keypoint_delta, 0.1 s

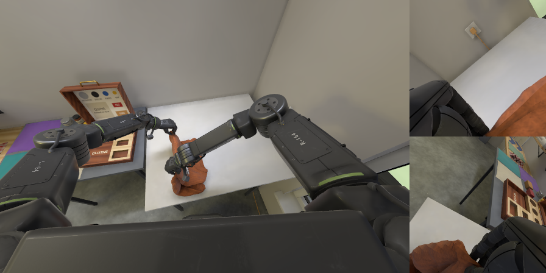R -134 633 216, 12 99 -1, -99 12 10, 2, tips 13 33 104, 18 48 106, 3 47 105, -11 44 103, -23 43 92. L -173 634 446, 16 98 7, -91 17 -39, 1, tips 12 -25 105, 15 -38 104, 2 -39 106, -10 -38 102, -24 -40 92. Base. Head -3 56. Camera 1599, 0 83 55, 100 0 0

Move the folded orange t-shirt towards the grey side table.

R483517497495500501504499500t501514495i500491497m500496498r500498499 L481517496506499504498501500t502482494i502507497m501505497r500500500l500500500 B500500500
